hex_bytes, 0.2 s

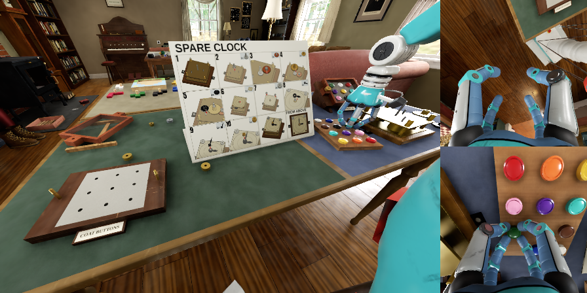R 453 244 456, 1 100 -1, -74 1 67, 21, tips 0 -17 124, 18 0 124, 0 17 123, -16 0 123. L -446 -64 -48, 0 100 0, 80 0 60, 61, tips 0 37 123, 37 0 123, 0 -37 123, -37 0 123. Base. Head -37 37. Camera 271, 0 60 80, 100 0 0

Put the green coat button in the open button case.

7FF7FB78F800800800F3B8008287EB7C48007E58007E27DE81E8007DE80080080080080080081E800800800800800800800800800800800800800800800800800
